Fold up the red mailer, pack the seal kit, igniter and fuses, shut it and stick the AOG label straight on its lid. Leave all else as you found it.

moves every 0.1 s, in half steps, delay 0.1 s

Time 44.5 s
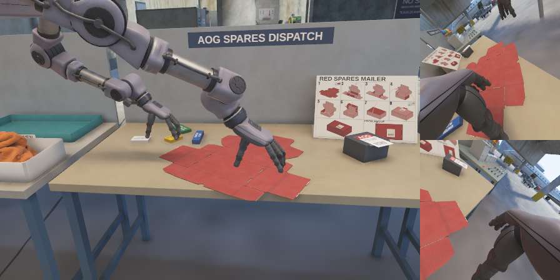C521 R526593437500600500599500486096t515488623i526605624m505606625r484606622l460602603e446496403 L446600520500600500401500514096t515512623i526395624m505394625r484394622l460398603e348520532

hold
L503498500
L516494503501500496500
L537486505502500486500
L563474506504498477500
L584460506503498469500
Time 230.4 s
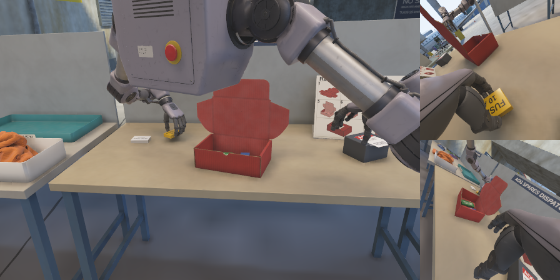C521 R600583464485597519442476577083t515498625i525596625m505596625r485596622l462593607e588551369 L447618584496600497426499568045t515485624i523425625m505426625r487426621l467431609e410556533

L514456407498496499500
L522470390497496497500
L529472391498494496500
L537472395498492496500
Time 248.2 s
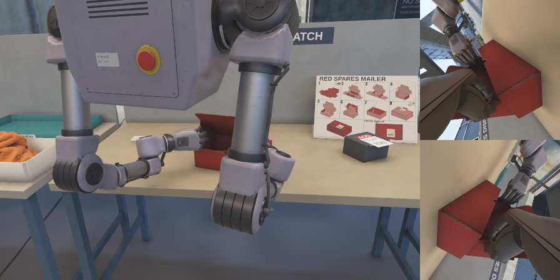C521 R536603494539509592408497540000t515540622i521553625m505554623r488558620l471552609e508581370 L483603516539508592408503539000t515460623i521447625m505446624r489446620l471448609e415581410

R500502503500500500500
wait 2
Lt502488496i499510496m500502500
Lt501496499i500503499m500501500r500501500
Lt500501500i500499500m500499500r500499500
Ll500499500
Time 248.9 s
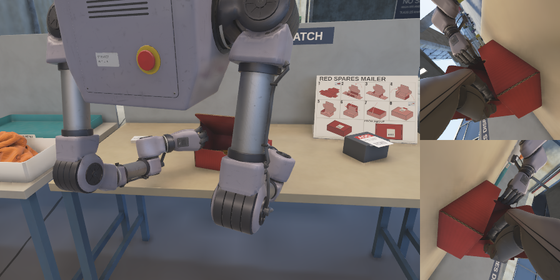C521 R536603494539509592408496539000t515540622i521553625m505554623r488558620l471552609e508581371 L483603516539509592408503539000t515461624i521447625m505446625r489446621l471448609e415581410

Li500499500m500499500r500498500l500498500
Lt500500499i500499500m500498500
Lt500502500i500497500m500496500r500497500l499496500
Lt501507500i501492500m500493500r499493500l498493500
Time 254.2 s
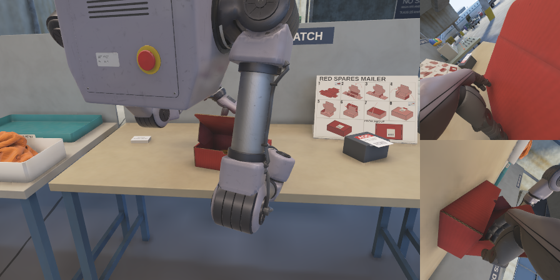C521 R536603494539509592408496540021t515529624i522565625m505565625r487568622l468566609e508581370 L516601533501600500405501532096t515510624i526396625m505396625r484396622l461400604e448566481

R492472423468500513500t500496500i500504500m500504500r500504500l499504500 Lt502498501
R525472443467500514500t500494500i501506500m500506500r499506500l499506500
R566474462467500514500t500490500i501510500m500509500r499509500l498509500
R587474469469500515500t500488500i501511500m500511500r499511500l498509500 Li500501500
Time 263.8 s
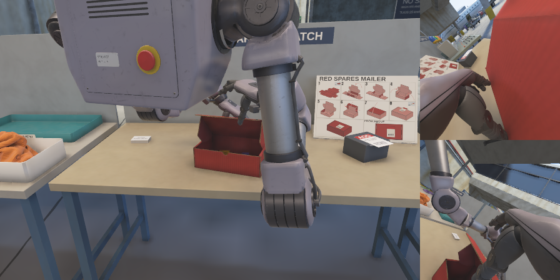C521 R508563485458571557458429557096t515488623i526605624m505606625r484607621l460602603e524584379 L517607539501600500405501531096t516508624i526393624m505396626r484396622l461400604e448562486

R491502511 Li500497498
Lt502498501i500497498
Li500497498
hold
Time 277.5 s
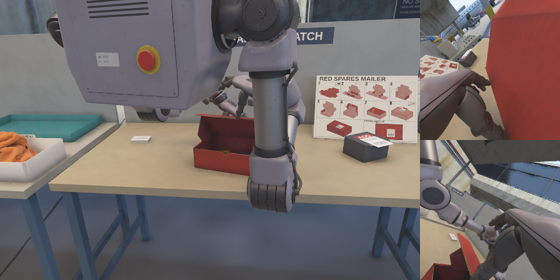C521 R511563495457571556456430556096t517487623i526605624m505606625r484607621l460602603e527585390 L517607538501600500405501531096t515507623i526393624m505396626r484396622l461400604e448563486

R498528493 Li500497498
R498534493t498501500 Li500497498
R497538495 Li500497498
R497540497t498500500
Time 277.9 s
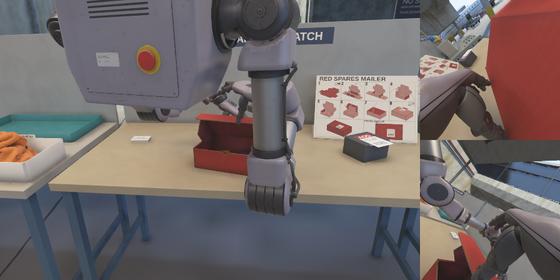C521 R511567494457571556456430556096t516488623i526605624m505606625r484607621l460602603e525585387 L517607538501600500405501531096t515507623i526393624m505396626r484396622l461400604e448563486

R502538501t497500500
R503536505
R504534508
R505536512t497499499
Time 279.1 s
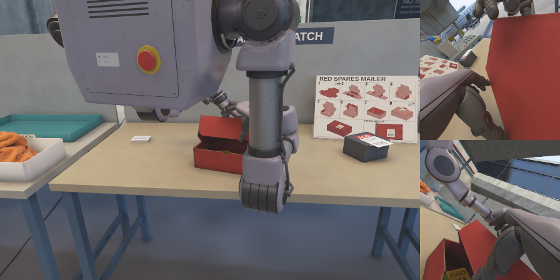C521 R514586502457571556457430556096t515488622i526605624m505606625r484607621l460602603e523585391 L517607538501600500405501531096t515508623i526393624m505396626r484396622l461400604e448563486

R500502500t498502500 Li500497498
Rt498504501
Li500497498
Li500497498
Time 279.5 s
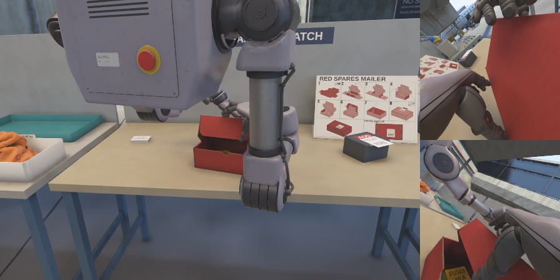C521 R514586503457571556456430556096t515489622i526605624m505606625r484607621l460602603e523585391 L517607538501600500405501531096t515508623i526394624m505396626r484396622l461400604e448563486

Li500497498
Li500497498
Rt499503500 Li500496498
Rt499502500
hold
hold
hold
hold
Li500496498
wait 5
Rt500502501
hold
hold
hold
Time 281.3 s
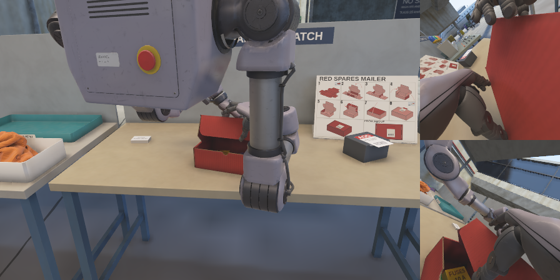C521 R514586503457571556456430556096t515490623i526605624m505606625r484607621l460602603e523585391 L517607538501600500405501531096t515508623i526394624m505396626r484396622l461400604e448563486

hold
hold
hold
Lt502497501
hold
Li500496498
hold
Lt502498501
Lt502498500
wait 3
Lt503498501
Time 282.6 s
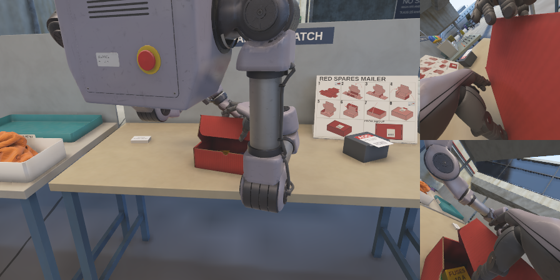C521 R514586503457571556456430556096t516491623i526605624m505606625r484607621l460602603e523585391 L517607538501600500405501531096t515507624i526393624m505396626r484396622l461400604e448563486

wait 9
Lt502498500
Rt499502500
hold
hold
hold
Lt503498501i500497498
Li500497498
hold
hold
Lt502499500
Rt498501500
R498500499500500500500
R496498507492500494500
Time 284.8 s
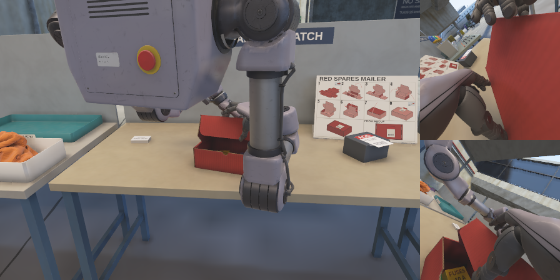C521 R514586503457571556456430556096t516491623i526605624m505606625r484607621l460602603e523585391 L517607538501600500405501531096t515508624i526394624m505396626r484396622l461400604e448563486

R494494513485502487500 Lt503497501
R493498515480502486500 Lt503497501
R491506511479500485500 L497510495
R492514506480500486500
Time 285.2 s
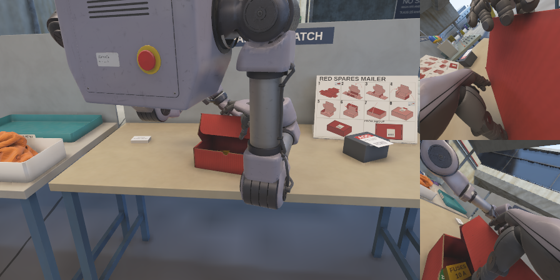C521 R514586505463579549452439563096t515490623i526606624m505606625r484607621l460602603e524585395 L517607538501600500405501531096t515507624i526394624m505396626r484396622l461400604e448563486

R492520504485500487500
R493522499488498490500i500496502 Lt502498501
R496520499491498492500 Li500496498
R497520497494500495500i499494503 Lt502498500
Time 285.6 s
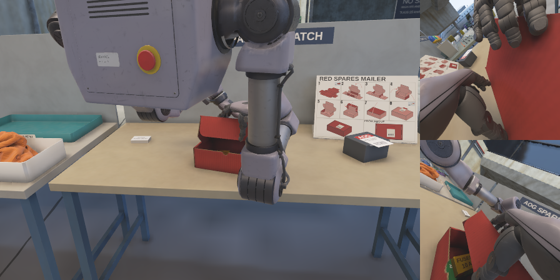C521 R512589505471587540448450569096t516490623i526610623m505606625r484607621l460602603e522585399 L517607538501600500405501531096t515507624i526394624m505396626r484396622l461400604e448563486

R495522496495500496500
R497522495495498496500i499494502
R497520495
R497522495i499494503
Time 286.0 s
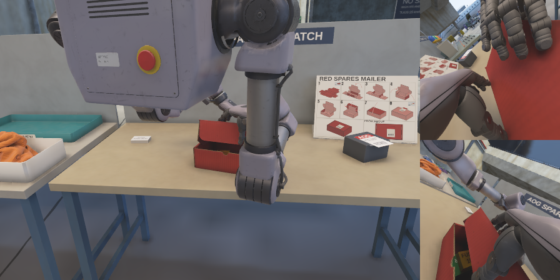C521 R512593505472589537447454571096t516490623i526608623m505606625r484607621l460602603e521585399 L517607538501600500405501531096t515507623i526393624m505396626r484396622l461400604e448563486

R497522495497500497500 Lt502498501
R495522496494500495500i499493503
R494522498489498491500
R494520498486498488500 Lt502498500
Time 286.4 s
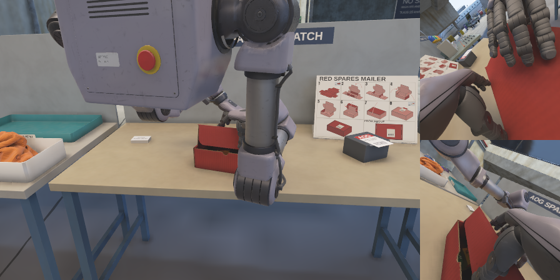C521 R511597504474590534446457572096t516490623i526605624m505606625r484607621l460602603e520585398 L517607538501600500405501531096t515508624i526393624m505396626r484396622l461400604e448563486

R494516498485500487500
R494512498488500490500t497502501
Lt503498501
R498506499495498496500 Lt503498501
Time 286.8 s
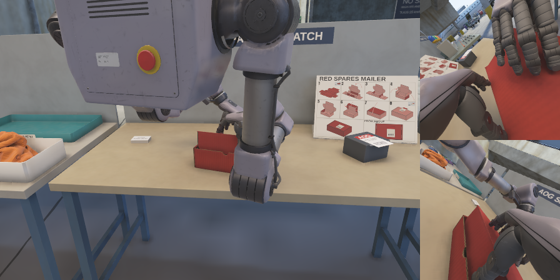C521 R510600503480594527444466575096t516490623i526604625m505606625r484607621l460602603e518585400 L517607538501600500405501531096t515507623i526393624m505396626r484396622l461400604e448563486

Rt497503500i500497501
Lt503498500
R500502500500500497500i500498500
hold
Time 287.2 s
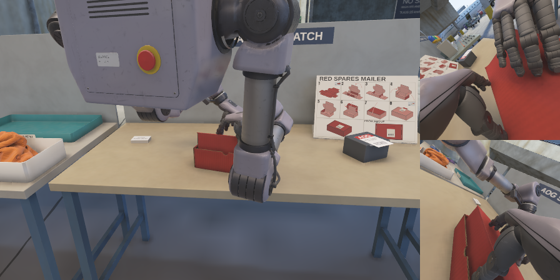C521 R510600503481595526443468576096t516490623i526604625m505606625r484607621l460602603e518585401 L517607538501600500405501531096t515508623i526393624m505396626r484396622l461400604e448563486

Rt496502500i500497500
R500502500i500496501 Li500497498
Ri499493503 Li500497498
Ri499490503
Ri499491502
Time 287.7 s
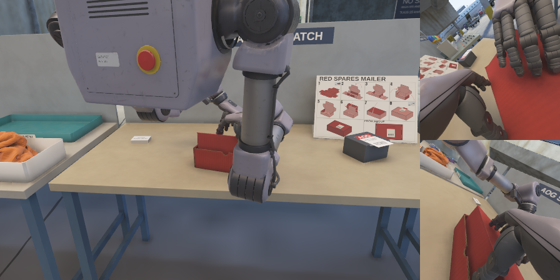C521 R510600503481595526443468576096t516490623i526604625m505606625r484607621l460602603e517585401 L517607538501600500405500531096t515508623i526393624m505396626r484396622l461400604e448563486

hold
hold
Ri499491503 Lt503498501
Ri499489503
hold
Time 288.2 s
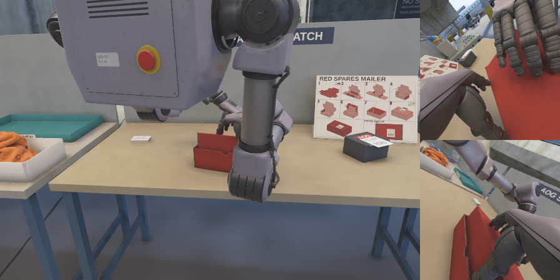C521 R510600503481595526443468576096t516490622i526603625m505606625r484607621l460602603e517585401 L517607538501600500405501531096t515508623i526393624m505396626r484396622l461400604e448563486

Ri499490502
hold
Ri499492502
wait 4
Ri499493502
Ri499493501
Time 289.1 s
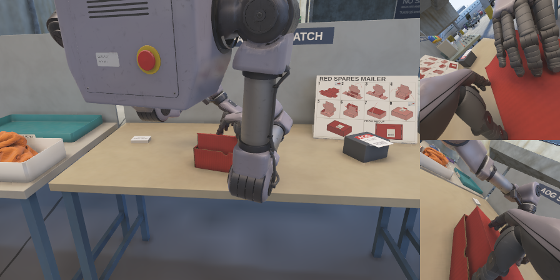C521 R510600503481595526443468576096t515489622i525601626m505606625r484607621l460602603e517585401 L517607538501600500405501531096t515508623i526394624m505396626r484396622l461400604e448563486

Ri499494501
Ri500495501
Ri500497501
Ri500499500
Ri500500499
Ri500500499
Ri500501500
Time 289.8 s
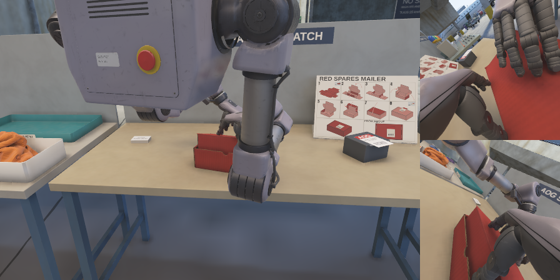C521 R510600503481595526443468576096t515490622i525601626m505606625r484607621l460602603e517585401 L517607538501600500405501531096t515508623i526393624m505396626r484396622l461400604e448563486

Ri500502499
Ri500503499
Ri500503499
hold
Ri500503499
Ri500503499
Ri500503499 Li500497498
Li500497498
Li500497498
Ri500499500 Li500497498
Li500496498
Lt503497501
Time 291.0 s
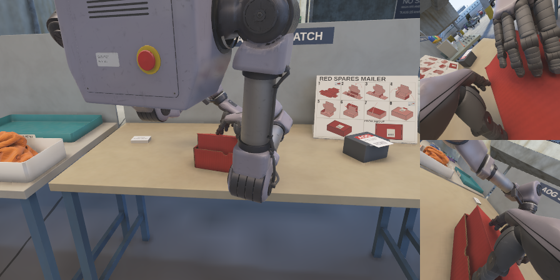C521 R510601503482595525443469576096t515490623i526606624m505606625r484607621l460602603e517585401 L517607538501600500405501531096t515508624i526394624m505396626r484396622l461400604e448563486

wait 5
Lt503498501
Lt503498500
hold
hold
hold
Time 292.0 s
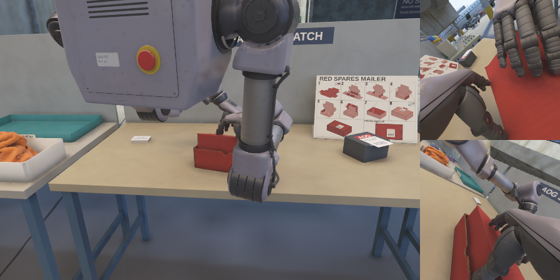C521 R510601503482595525443469576096t515490623i526606624m505606625r484607621l460602603e517585401 L517607538501600500405501531096t515508624i526393624m505396626r484396622l461400604e448563486

Lt503498501
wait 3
Lt503498500
hold
Li500497498
R502498491500498500500 Li500497498
R503498481498498499500 Lt503498501i500497498
R505502475495498496500t497502500 Lt503498501i500497498
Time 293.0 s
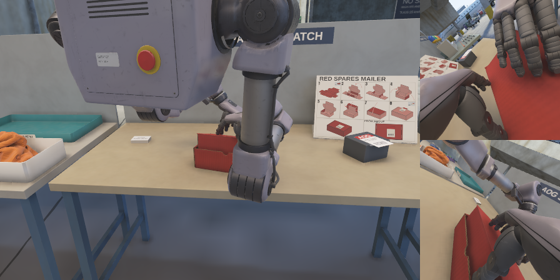C521 R511600502482595525443469576096t515492623i526606624m505606625r484607621l460602603e518585400 L517607538501600500405501531096t516507623i526393624m505396626r484396622l461400604e448563486

R505508473494498495500t498501500 Li500497498
R504514474492498494500t502498501 Li500497498
R505522475492498494500t502496501i499495502 Lt502498500i500497498
R507524480490500494500t502496500i499494502 Li500496498
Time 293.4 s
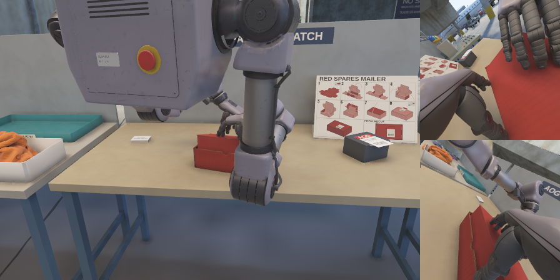C521 R512602497485597521441474577096t513491623i526609623m505606625r484607621l460602603e518585397 L517607538501600500405501531096t516508624i526394624m505396626r484396622l461400604e448563486

R507524482490500494500i499493503
R504522485491500492500 L497498495
R502522488491498492500i499495502 L497482495
R499518492i500495501 L498468496i500497499
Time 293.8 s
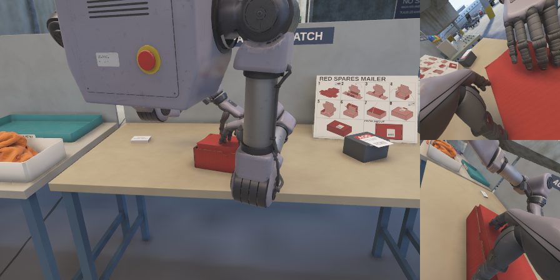C521 R513606495489598515441481578096t515488623i526606624m505607625r484607621l460602603e518585396 L517607538500600500405500531096t516507624i526393624m505396626r484396622l461400604e448563486

R501516498497500497500m500498500 L500460500t499502501i500501501
R500514500i500498500 L502460501t497504500i500503501
R500512500 L501460498
Ri500498501m500497501 L500472500
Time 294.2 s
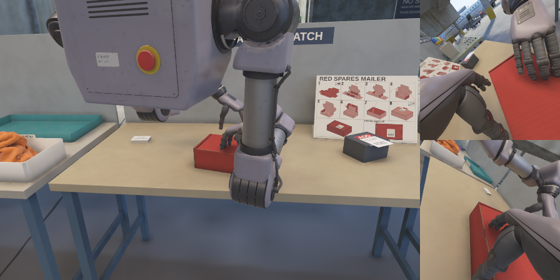C521 R513609494491599513440484578096t515488623i526602625m505607625r484607621l460602603e518585396 L517598538501600500405501531096t516509624i526395625m505396626r484396622l461400604e449562486

Ri500501500 L500488500
Ri500500499 L500498500
Ri500500499
Ri500499500 L500498500
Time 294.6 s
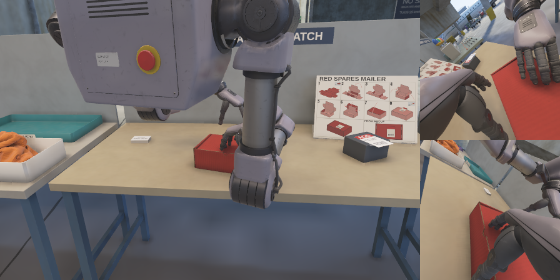C521 R513610494491599513440484578096t515488623i526602625m505608625r484607621l460602603e518585395 L517596538501600499405501531096t515510624i526396625m505396626r484396622l461400604e449562486

R500476500i500501501m500496501 L500466500
R500436500i500499501r500498500 L500422500t500497501i500502501
R513408503502496501500t500504501i499492500m500496500r500495500l501497502 L481424497499492492500t500494501i499506501m500504500r500504500l501503502
R534410503505488504500t500507501i499488500m500494499r501492500l501495503 L452460491497480485500t500491501i499509501m500507500r501507500l501506503
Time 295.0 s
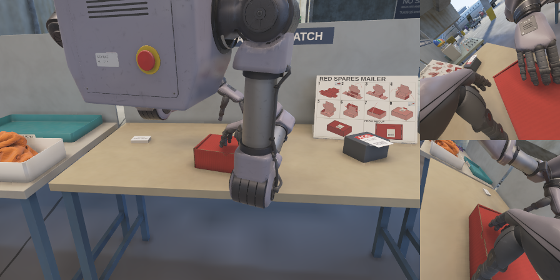C521 R513601493491599513440484578096t515488623i525601626m505604626r484606621l460602603e520585399 L517586538502600500405502531096t515509624i526397625m505396626r484396622l461400604e449561487

R560430501503484505500t500510501i499489500m500492500r501490500l502492504 L419498478496476480500t500489500i499510500m500510500r501510500l502508504
R582450502503486505500t500510500i499491500m500490500r501489500l502492504 L397506470496478480500t500490500i499509500m500511500r501511500l502508503
R598466505505488504500t500511500i499490500m500490500r501489500l502491503 L384508470496482483500t500491500i499509500m500511500r501511500l502509502
R600478503505490504500t500511500i500496500m500489500r501489500l502491502 L383508471496484486500t500491500i499510500m500511500r501511500l502509501
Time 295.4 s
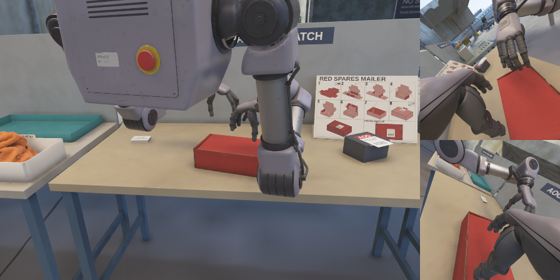C521 R524589494487598515434480572079t515498624i524588626m505596625r485595621l462594607e538583403 L503583534514599499402514517074t515497625i525409626m505407625r485407622l463408608e434570481

R595488505503492503500t500511500i500496500m500489500r501494500l502492501 L388510471496486489500t500497500i499508500m500505500r500505500
R587494506502492501500t500505500i500497500m500495500r501495500l501494500 L400510473496488492500t500498500i500502500m500505500r500505500l501504500
R564498505502494501500t500504500m500495500r500495500l501496500 L426508479497492495500t500498500i500502500m500504500r500503500
R540500502t500503500m500499500 L454506487
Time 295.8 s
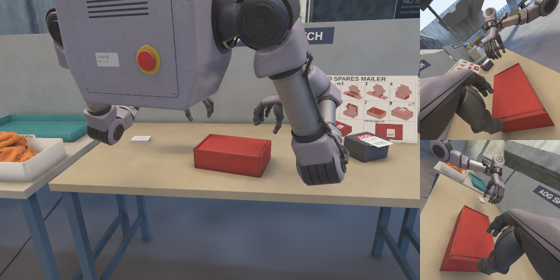C521 R546585495483597516429477566057t515510624i524581626m505583625r486584621l465582609e561575404 L479585528523597500403523506058t515490625i524418626m505417626r486417622l465418609e403575472

R518500500t500499500r500499500 L478504495498498499500
Rt500502500m500499500r500499500 Li500500499r500501500
Rt500507500i500496500m500497500 Lt500493499i500504499m500502499
Rt500501500i500500499m500499500 Lt500499500i500500499m500500499
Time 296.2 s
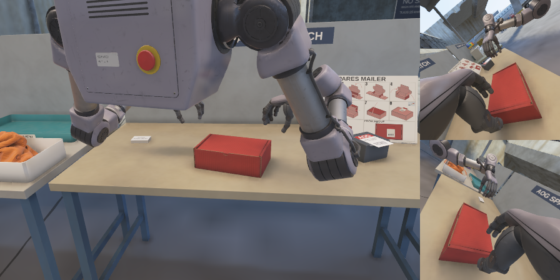C521 R549585495483597516429476566054t515512624i524580626m505581625r486581621l465581609e563574403 L475585526524597499403524504054t515488625i524420626m505420626r486419622l465419609e400575471

R500502500t499500500i500499500m500499500l500499500 Lt500499500
R523502485501502508500t500501500i500498500m500497500r500496500l501496500 L473500498500502500500i500498500m500499500
R557500464499506520500t500505500m500498500 L434498494500504500500
R580502450498508527500t501500500i500499500m500499500r500500501l500499500 L410498489500506500500m500500501
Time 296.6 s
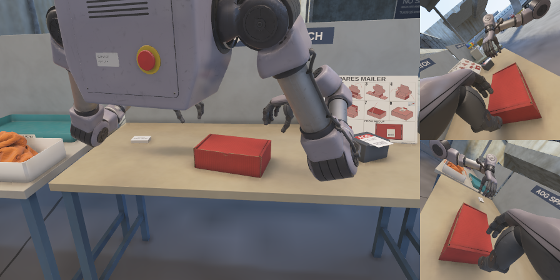C521 R551585495481597517429475566050t515514624i523579625m505579625r486580621l465580609e564574402 L473585527524597499403524505051t515486625i524420625m505420625r486419622l465419609e398574471

R585502446498510527500t501500500i500499500m500499500r500499500l500499500 L403498488500506500500
R582502449498510527500t501500500r500499500 L406496491500506500500
R584502451498510527500t500501500 L404496492499506502500
R585502449498510527500m500499500 L403498491499508502500
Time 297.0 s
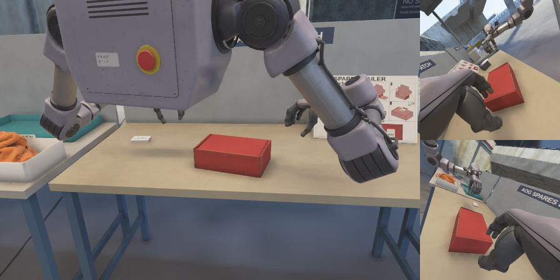C521 R567585484464592517440463571046t516516624i523576625m505577625r486577622l466578609e576566389 L454584524525597498403525509052t515486625i524419625m505420626r486419622l465419609e376566469

R584502448498510527500 L406498491
R577502450498510527500 L434498494500504500500
R570504455498508524500 L471500497
R556502469499506517500
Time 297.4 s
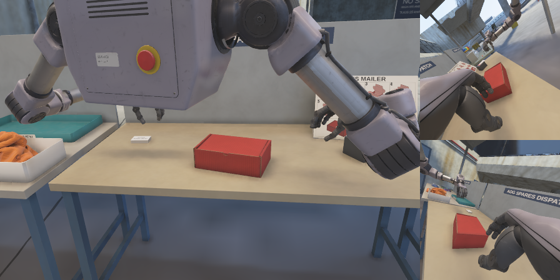C521 R583584473447583519454453575045t515517624i523576625m505577625r487577622l466577609e583560381 L435583522524597497404524512052t515486625i524419625m505420626r486419622l465419609e358551466

R534500482499504510500 L503500500
R512502492
R503502497499500502500
hold
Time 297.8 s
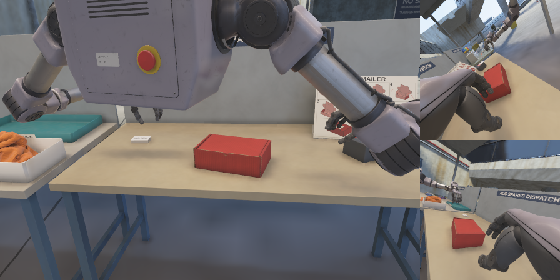C521 R591585469441578521461449577045t515517624i523576625m505577625r487577622l466577609e585558380 L435583522524597497404524513052t515486625i524419625m505420626r486419622l465419609e358551465

hold
hold
B504498499
B511494498
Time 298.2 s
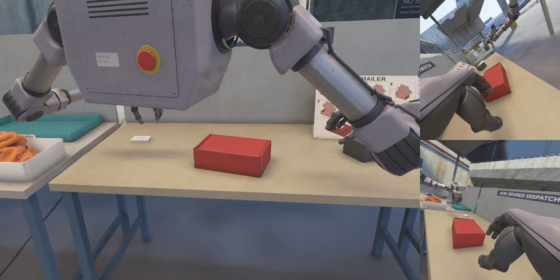C521 R591585469440578521461450577045t515517624i523576625m505577625r487577622l466577609e585558380 L435583522524597497404524513052t515486625i524419625m505420626r486419622l465419609e358551465

B521487496
B531481494
B540475491
B547471490
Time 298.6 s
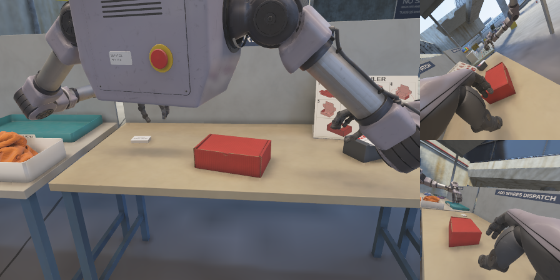C521 R601585473441578521462450578045t515517624i523576625m505577625r487577622l466577609e596558386 L445584529524597496404524514052t515486625i524419625m505420626r486419622l465419609e370551476

B552468489
B557465488
B558464488
L500500500 B559464488
